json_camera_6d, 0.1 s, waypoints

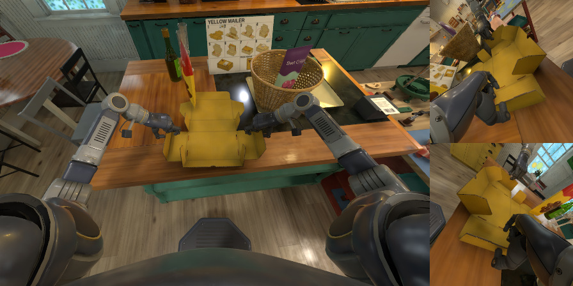R 187 -32 695, -7 53 85, -99 -16 3, 27, tips 17 19 106, 16 78 108, 7 43 74, -10 40 66, -21 39 59. L -204 -28 681, 6 52 85, -98 20 -5, 20, tips 17 -26 103, 16 -78 108, 6 -43 74, -10 -40 66, -21 -39 60. Base. Head 0 57. Camera 627, 0 -54 -84
{"right": {"position": [0.187, -0.032, 0.695], "rotation": [-0.151, 0.832, -0.534, -0.986, -0.162, 0.026], "gripper": 0.027, "thumb": [0.017, 0.019, 0.106], "index": [0.016, 0.078, 0.108], "middle": [0.007, 0.043, 0.074], "ring": [-0.010, 0.040, 0.066], "little": [-0.021, 0.039, 0.059]}, "left": {"position": [-0.204, -0.028, 0.681], "rotation": [0.191, 0.829, -0.526, -0.980, 0.195, -0.048], "gripper": 0.020, "thumb": [0.017, -0.026, 0.103], "index": [0.016, -0.078, 0.108], "middle": [0.006, -0.043, 0.074], "ring": [-0.010, -0.040, 0.066], "little": [-0.021, -0.039, 0.060]}, "base": [0.000, 0.000, 0.000], "head": [-0.004, 0.997]}

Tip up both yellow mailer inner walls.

{"right": {"position": [0.213, -0.031, 0.697], "rotation": [-0.151, 0.833, -0.533, -0.986, -0.164, 0.022], "gripper": 0.029, "thumb": [0.017, 0.017, 0.106], "index": [0.016, 0.078, 0.108], "middle": [0.007, 0.043, 0.074], "ring": [-0.010, 0.040, 0.066], "little": [-0.022, 0.039, 0.059]}, "left": {"position": [-0.233, -0.021, 0.691], "rotation": [0.190, 0.824, -0.533, -0.979, 0.199, -0.042], "gripper": 0.028, "thumb": [0.017, -0.015, 0.107], "index": [0.016, -0.078, 0.107], "middle": [0.006, -0.043, 0.074], "ring": [-0.010, -0.040, 0.066], "little": [-0.021, -0.039, 0.059]}, "base": [0.000, 0.000, 0.000], "head": [-0.003, 0.995]}
